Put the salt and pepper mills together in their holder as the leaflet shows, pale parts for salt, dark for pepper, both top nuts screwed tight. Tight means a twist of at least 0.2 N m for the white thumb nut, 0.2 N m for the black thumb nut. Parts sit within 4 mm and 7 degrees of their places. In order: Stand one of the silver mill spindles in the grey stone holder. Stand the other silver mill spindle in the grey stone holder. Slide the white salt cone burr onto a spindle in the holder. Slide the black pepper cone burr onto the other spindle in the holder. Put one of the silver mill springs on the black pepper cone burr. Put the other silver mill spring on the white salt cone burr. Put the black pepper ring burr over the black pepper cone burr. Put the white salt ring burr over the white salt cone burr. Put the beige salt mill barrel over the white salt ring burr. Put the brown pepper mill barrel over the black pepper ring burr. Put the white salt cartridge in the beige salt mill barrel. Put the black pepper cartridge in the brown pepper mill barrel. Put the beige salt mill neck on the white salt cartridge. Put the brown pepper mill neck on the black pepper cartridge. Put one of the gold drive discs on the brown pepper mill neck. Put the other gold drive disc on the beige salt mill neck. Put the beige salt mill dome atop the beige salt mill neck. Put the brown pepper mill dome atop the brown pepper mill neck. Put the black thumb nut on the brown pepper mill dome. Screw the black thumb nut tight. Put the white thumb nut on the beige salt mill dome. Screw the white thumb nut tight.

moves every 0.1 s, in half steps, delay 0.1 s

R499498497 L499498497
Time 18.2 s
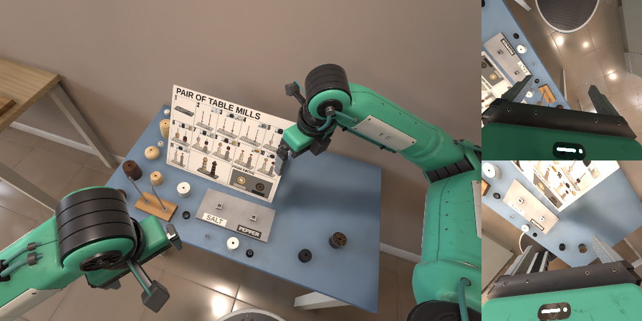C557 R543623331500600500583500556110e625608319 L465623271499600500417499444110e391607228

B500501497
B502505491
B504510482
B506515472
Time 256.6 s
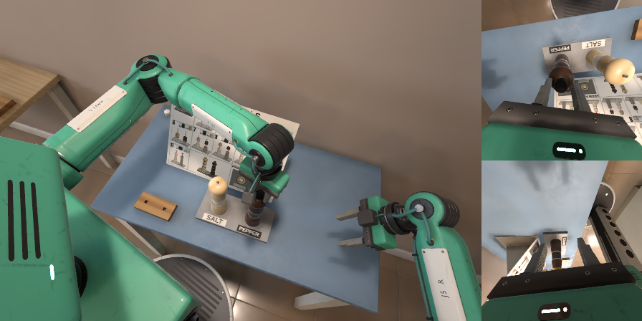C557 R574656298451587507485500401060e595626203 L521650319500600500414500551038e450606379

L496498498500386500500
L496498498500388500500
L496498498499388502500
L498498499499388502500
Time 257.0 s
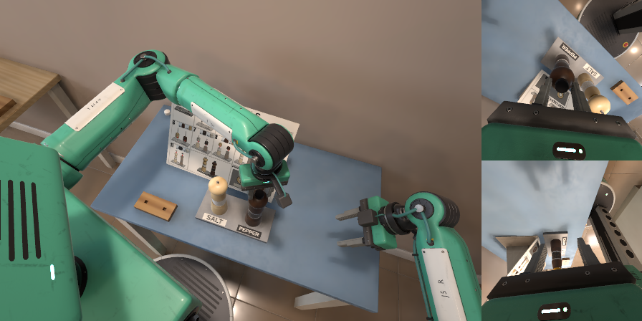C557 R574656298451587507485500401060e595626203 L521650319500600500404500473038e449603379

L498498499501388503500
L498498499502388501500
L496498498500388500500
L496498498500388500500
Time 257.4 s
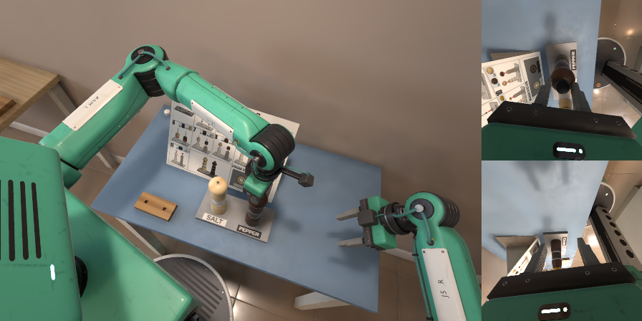C557 R574656298451587507485500401060e595626203 L522650319500600500453500412038e449599379

L496498500499388502500
L498498499499386502500
L498498499499388502500
L496498498500388500500
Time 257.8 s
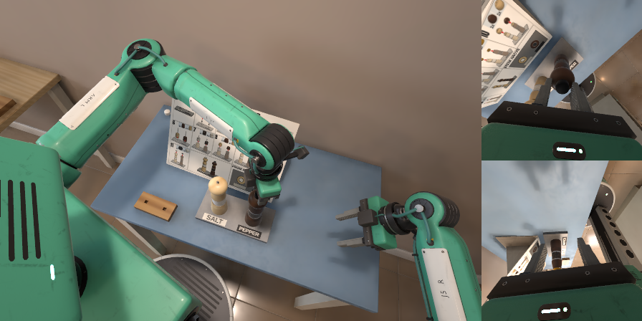C557 R574656298451587507485500401060e595626203 L521650319500600500532500405038e448595378

L496498498502388501500
L496498498499390502500
L498498499499424502500
L497498501500466500500
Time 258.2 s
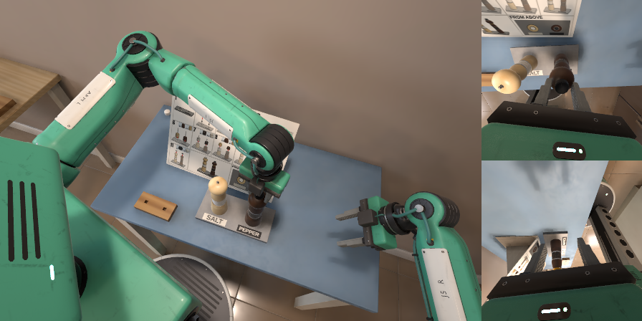C557 R574656298451587507485500401060e595626203 L521650319500600500591500459038e447589377

hold
L496498498500500500472
hold
L498498499
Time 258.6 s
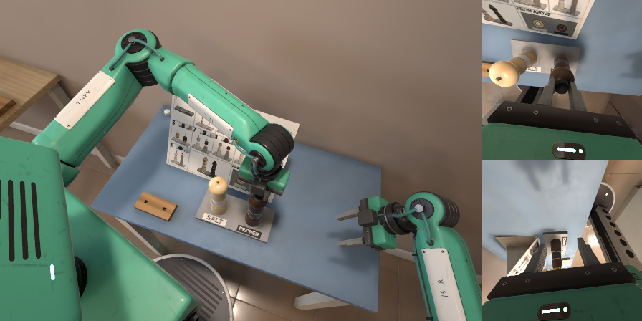C557 R574656298451587507485500401060e595626203 L521650319500600500592500462026e447589377

hold
L497498501500504500500
L496498500501538498500
L496498500501580498500
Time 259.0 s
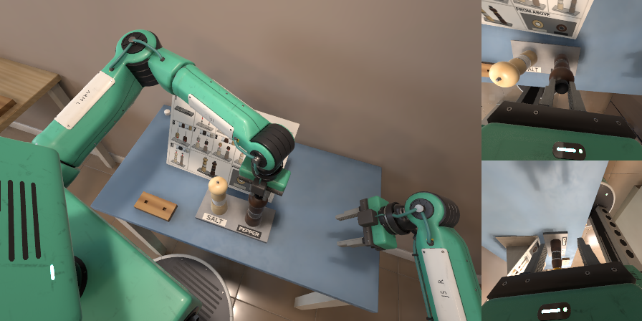C557 R574656298451587507485500401060e595626203 L521650319500600500591500459025e447589377

L497498501501606498500
L498498499501610498500
L498498499501612498500
L498498499499612497500
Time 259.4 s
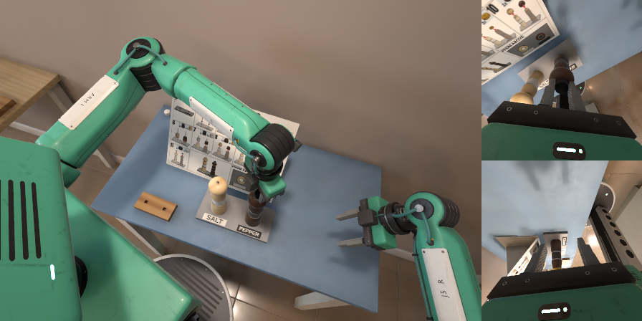C557 R574656298451587507485500401060e595626203 L521650319499600500540500408025e448594378

L497498501499614497500
L496498500500612496500
L496498498500612496500
L498498499499612497500
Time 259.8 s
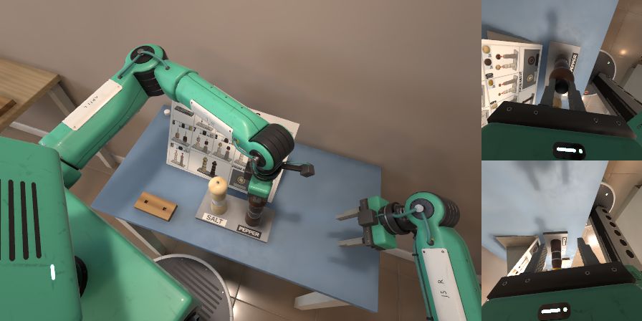C557 R574656298451587507485500401060e595626203 L521650319500600500460500408025e449599379

L498498499501612498500
L498498499501614498500
L498500499499612497500
L497500501499612497500e502512501
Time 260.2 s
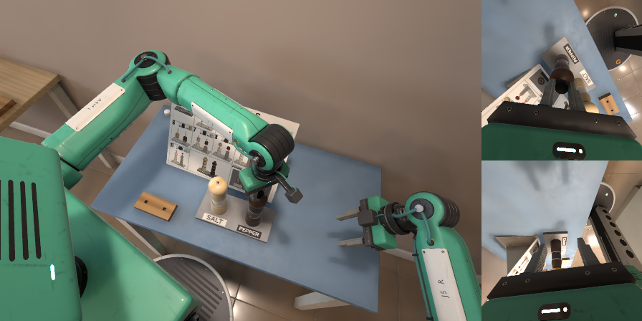C557 R574656298451587507485500401060e595626203 L521650319500600500406500466025e449603379

L497500501501612498500
L497500501501612498500
L498500499501612498500
L498500499499614497500
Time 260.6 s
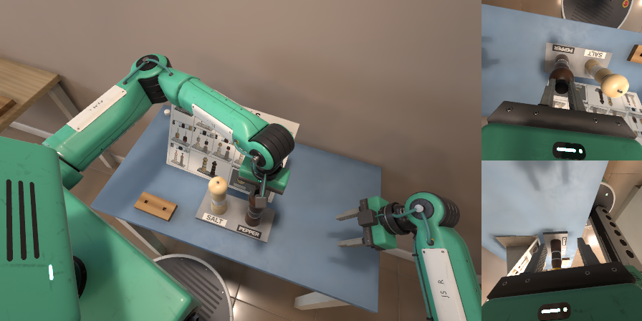C557 R574656298451587507485500401060e595625203 L521650319499600500415500553025e450606379

L498500499499614497500
L496500498499612497500
L496500498499612497500
L496500498499612497500
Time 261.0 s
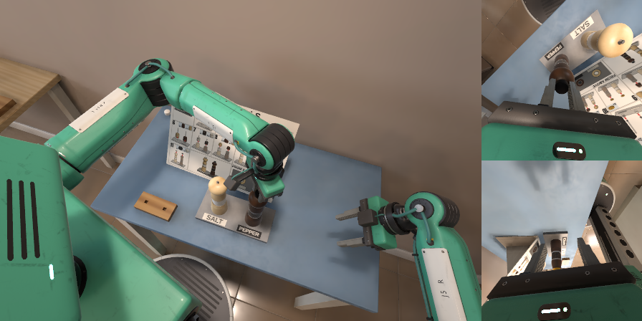C557 R574656298451587507485500401060e595625203 L521650319499600500470500595025e450608379

L498500499499614497500
L498500499499610497500
L498500499501576498500
hold
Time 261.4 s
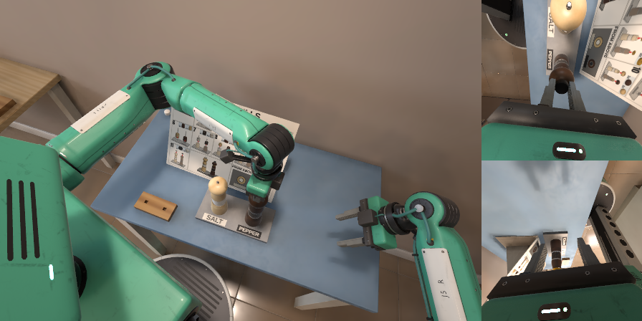C557 R574656298451587507485500401060e595625203 L521650319500600500549500587025e451611379

L496500498500506500500
hold
L497500501498500499514
L497500501498500499513
hold
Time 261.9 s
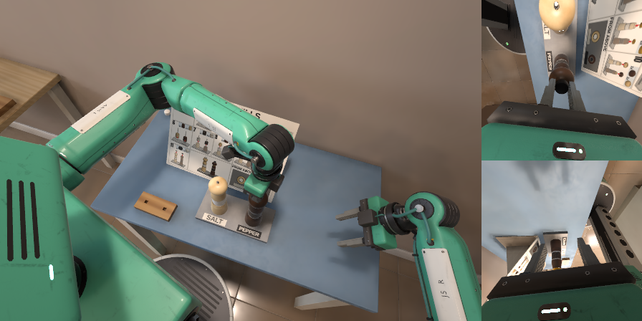C557 R574656298451587507485500401060e595625203 L521650319500600500552500586026e451611379

L496498498
L496498498500498500500
L496498498500464500500
L498498499502420501500
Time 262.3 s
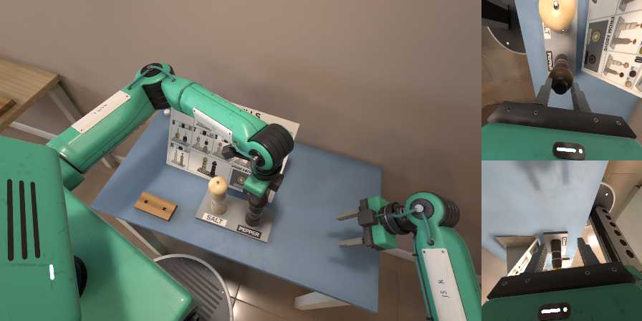C557 R574656298451587507485500401060e595625203 L521650319500600500550500587038e450611379

L498498499501394503500
L496498498499388502500
L496496500500388500500
L496496500500388500500
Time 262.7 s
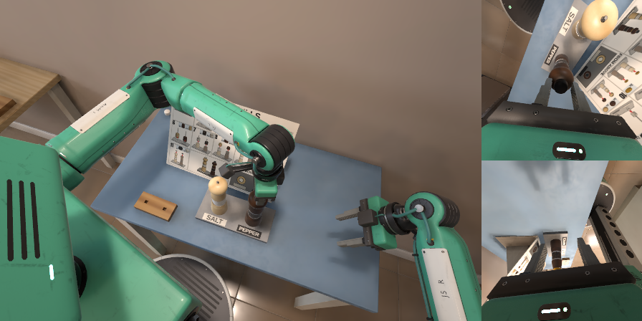C557 R574656298451587507485500401060e595625203 L521650319499600500488500599038e451610379

L498498499499388502500
L498500499499388502500
L498498499500388500500
L496498498500388500500
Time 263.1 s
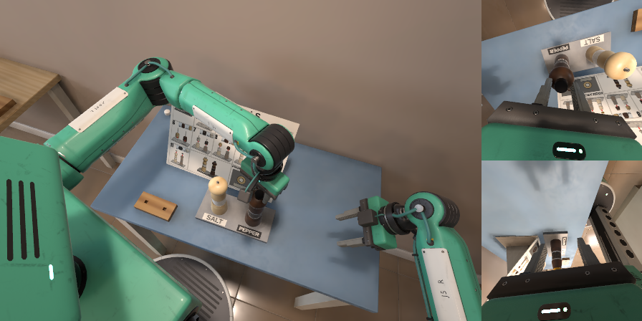C557 R574656298451587507485500401060e595625203 L521650319499600500420500560038e450607379

L496498498499388502500
L496498498499388502500e499478497
L498498499500386500500
L498498499500388500500
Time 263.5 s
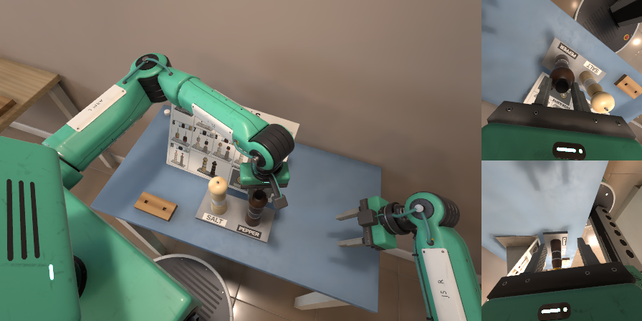C557 R574656298451587507485500401060e595625203 L521650319499600500401499483038e450604379

L496498498499388502500
L496498500499388502500
L497498501500388500500
L498498499500388500500
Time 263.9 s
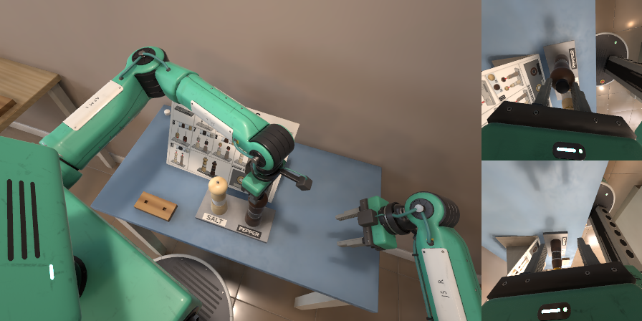C557 R574656298451587507485500401060e595626203 L521650319500600500444500417038e449600379

L496498498499388502500
L496498498499388502500
L498498499501386503500
L498498499501388503500
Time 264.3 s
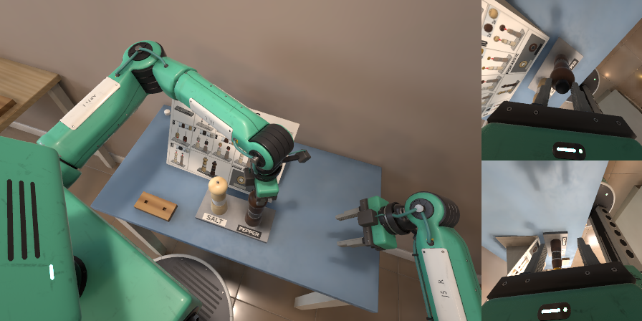C557 R574656298451587507485500401060e595626203 L521650319500600500532500405038e448595378

L498498499499388502500
L496498498500390500500
L496498500500424500500
L496496498500468500500
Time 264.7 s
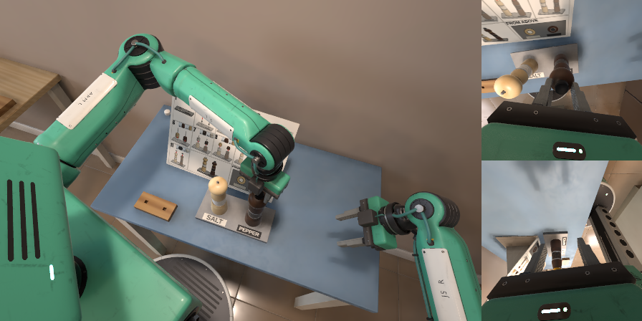C557 R574656298451587507485500401060e595626203 L521650319500600500586500448038e448591378

hold
L498498499500500500472
hold
hold
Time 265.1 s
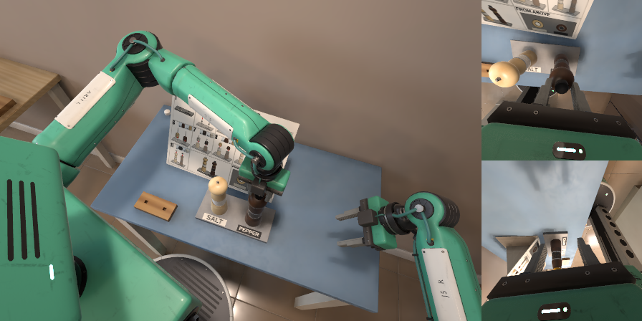C557 R574656298451587507485500401060e595626203 L521650319500600500592500461034e447590377

hold
L496500498500504500500
L496500500500538500500
L496500500501580498500
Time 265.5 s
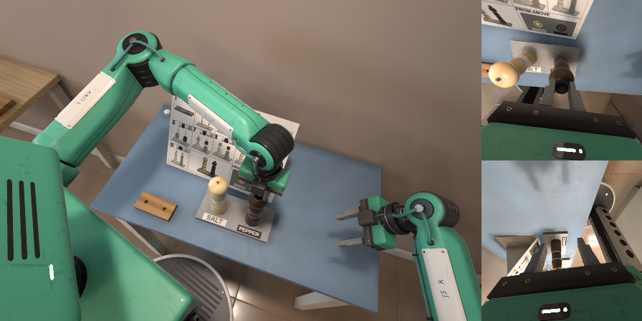C557 R574656298451587507485500401060e595626203 L521650319500600500592500460025e447590378

L497500501501606498500
L497500501501612498500
L498500499501612498500
L498500499501612498500
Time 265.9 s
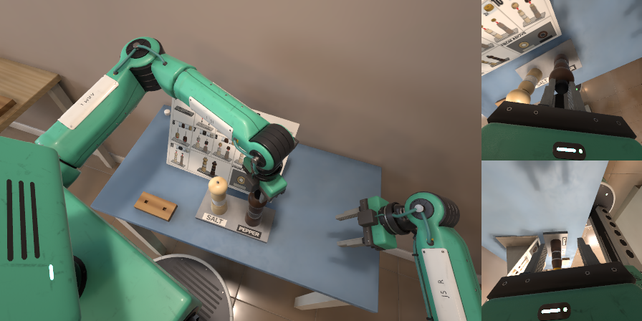C557 R574656298451587507485500401060e595626203 L521650319500600500547500412025e448595378

L497500501501612498500
L497500501499614497500
L497500501499614497500
L498500499499612497500
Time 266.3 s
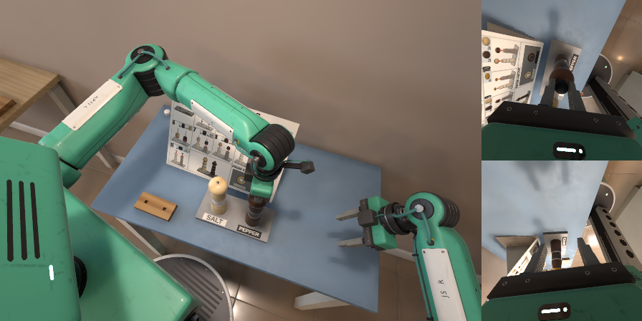C557 R574656298451587507485500401060e595626203 L521650319499600500469500405025e449599379

L498500499499612497500
L498500499499612497500
L496500498499614497500
L496500498499614497500e502514501
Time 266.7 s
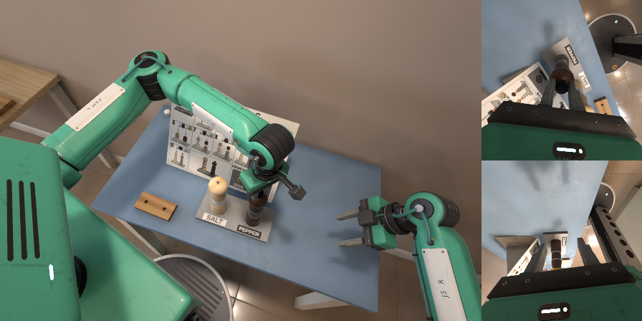C557 R574656298451587507485500401060e595626203 L521650319499600500410499456025e449603379

L498500499501612498500
L498500499501612498500
L498500499499612497500
L497500501499612497500
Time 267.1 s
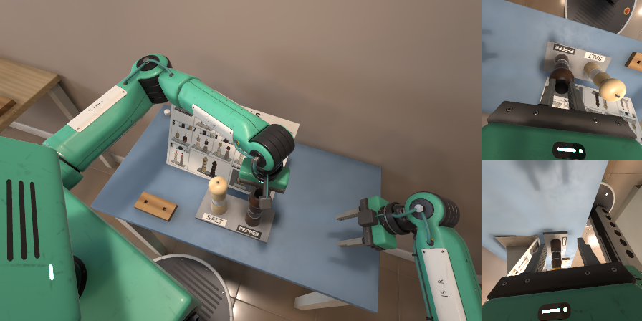C557 R574656298451587507485500401060e595626203 L521650319499600500407499536025e450606379

L497500501499612497500
L498500499499612497500
L498500499499612497500
L498500499499612497500
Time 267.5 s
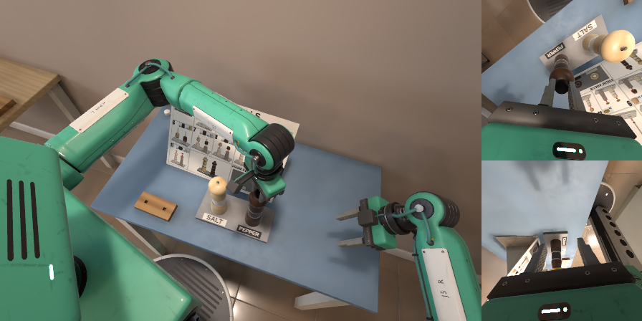C557 R574656298451587507485500401060e595626203 L521650319499600500461500592025e450609379

L496500498499614497500
L496500498499610497500
L496500498499578497500
hold
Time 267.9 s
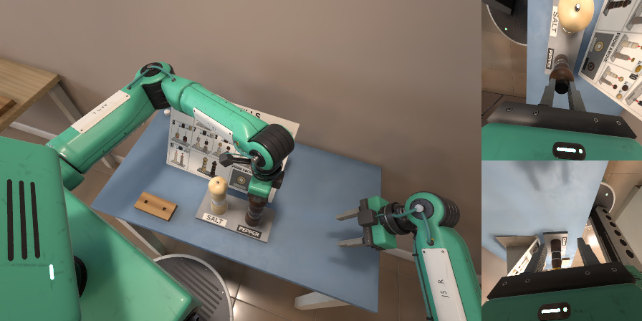C557 R574656298451587507485500401060e595626203 L521650319500600500546500589025e451611379

hold
L498500499500500500500
L498500499500500500515
L498500499500500500513
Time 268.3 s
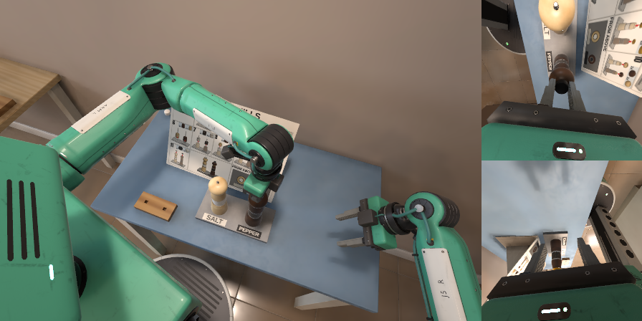C557 R574656298451587507485500401060e595626203 L521650319500600500552500585025e451611379

hold
hold
L496498500498498499500
L496498500500464500500
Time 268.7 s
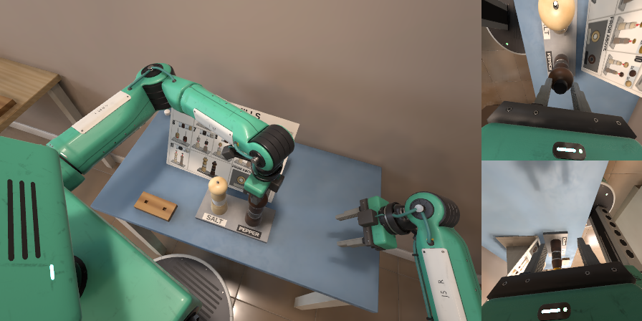C557 R574656298451587507485500401060e595626203 L521650319500600500552500585038e451611379

L498498499500420500500
L499498497499394502500
L498498499499388502500
L496498500499388502500
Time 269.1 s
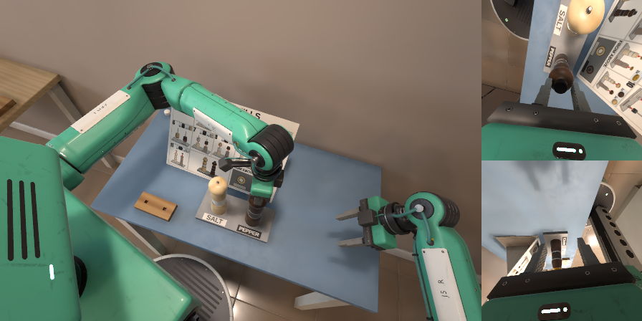C557 R574656298451587507485500401060e595626203 L521650319500600500508500600038e451611379

L496498500500388500500
L496498498500388500500
L498498499499388502500
L498498499499388502500e498482499
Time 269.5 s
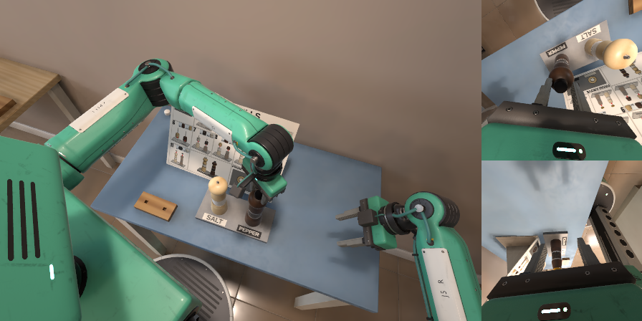C557 R574656298451587507485500401060e595626203 L521650319500600500433500575038e450608380

L498498499499388502500
L496496498500388500500
L496498498499388502500
L496498500499388502500
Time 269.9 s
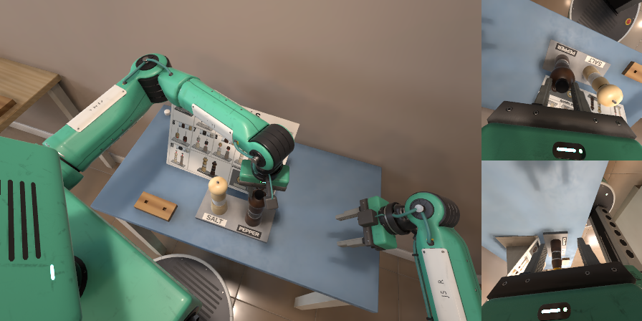C557 R574656298451587507485500401060e595626203 L521650319500600500400500503038e449605379

L498498499499386502500
L498498499502386501500
L496498498501388503500
L496498498499388502500
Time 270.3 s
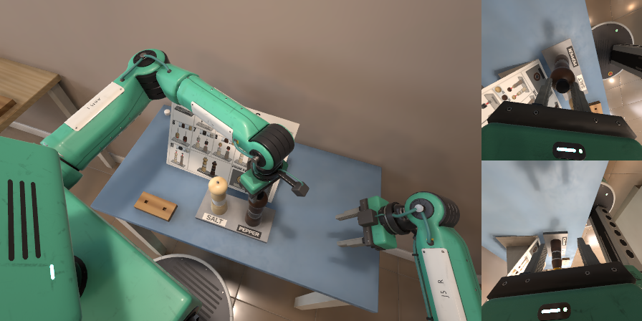C557 R574656298451587507485500401060e595626203 L521650319500600500429500430038e449601379

L498498499500388500500
L496498498500388500500
L496498498500388500500
L498498499499388502500
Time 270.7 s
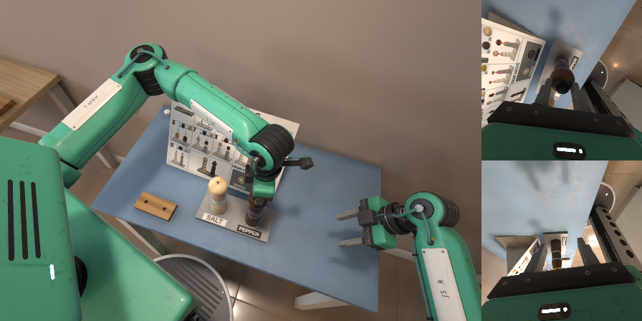C557 R574656298451587507485500401060e595626203 L521650319500600500501500400038e448598379

L497498501499388502500
L498498499499386502500
L496498498501390503500
L496498498501424503500
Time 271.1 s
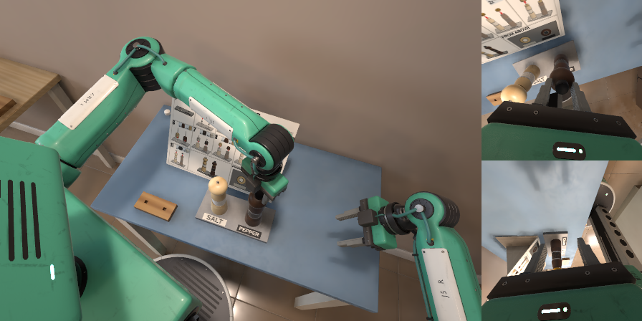C557 R574656298451587507485500401060e595626203 L521650319500600500574500432038e448593378

L496498498500468500500
hold
L497498501500500500472
hold
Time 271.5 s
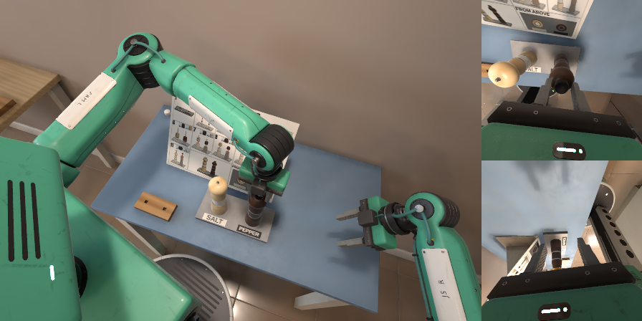C557 R574656298451587507485500401060e595626203 L521650319500600500592500461038e448591378

hold
hold
L496498498501504498500
L496498498501536498500
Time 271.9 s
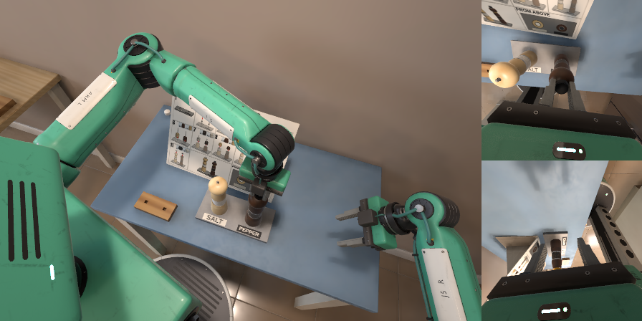C557 R574656298451587507485500401060e595626203 L521650319499600500592500461024e448591378

L498500499501578498500
L497500501499606497500
L497500501499612497500
L497500501499614497500
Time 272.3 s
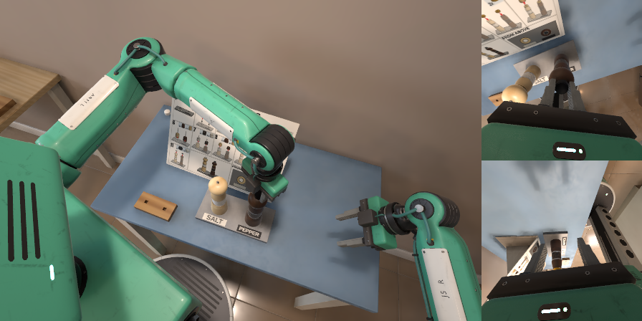C557 R574656298451587507485500401060e595626203 L521650319499600500557500418024e448594378

L498500499499614497500
L498500499499614497500
L496500498499612497500
L496500498499612497500e501516503
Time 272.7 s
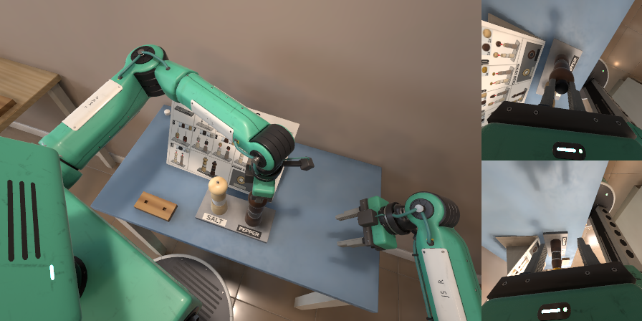C557 R574656298451587507485500401060e595626203 L521650319499600500479500402024e449599379

L496500500499612497500
L497500501501614498500
L497500501501614498500
L497500501501614498500
